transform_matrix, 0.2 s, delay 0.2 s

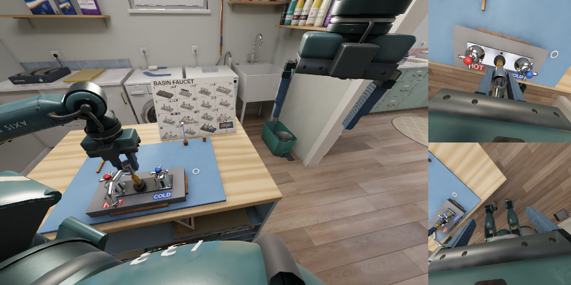R 388 -66 358, 0 0 -100, 0 -100 0, 110. L 283 359 159, 0 1 -100, 51 -86 0, 30. Base. Camera 109 28 493, 71 25 -66, 33 -94 0
right matrix: 1.000 0.001 0.000 0.388 0.001 -1.000 0.001 -0.066 0.000 -0.001 -1.000 0.358; gripper: 0.110
left matrix: 0.862 0.507 0.004 0.283 0.507 -0.862 0.006 0.359 0.007 -0.003 -1.000 0.159; gripper: 0.030
base: 0.000 0.000 0.000

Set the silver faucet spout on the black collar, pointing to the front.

right matrix: 1.000 0.001 0.000 0.388 0.001 -1.000 0.001 -0.066 0.000 -0.001 -1.000 0.357
left matrix: 0.862 0.508 0.001 0.283 0.508 -0.862 0.004 0.359 0.003 -0.003 -1.000 0.153; gripper: 0.019
